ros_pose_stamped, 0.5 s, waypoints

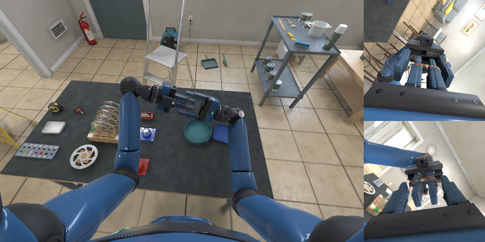R 518 5 1191, 0 94 34, 43 -31 85, 70. L 519 -16 1184, 0 -94 -34, 43 -31 85, 16. Base. Camera 104 3 1642, 59 2 -81, 4 -100 0
right_pose: {position: {x: 0.5183, y: 0.0050, z: 1.1906}, orientation: {x: -0.125, y: -0.561, z: -0.798, w: 0.178}}
right_gripper: {position: 0.0697}
left_pose: {position: {x: 0.5187, y: -0.0163, z: 1.1841}, orientation: {x: 0.800, y: 0.180, z: -0.125, w: 0.559}}
left_gripper: {position: 0.0159}
base: {forward: 0.0000, left: 0.0000, turn_left: 0.000}

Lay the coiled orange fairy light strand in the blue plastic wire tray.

right_pose: {position: {x: 0.5188, y: 0.0050, z: 1.1915}, orientation: {x: -0.125, y: -0.561, z: -0.798, w: 0.178}}
right_gripper: {position: 0.0628}
left_gripper: {position: 0.0163}
base: {forward: 0.0001, left: 0.0001, turn_left: 0.000}
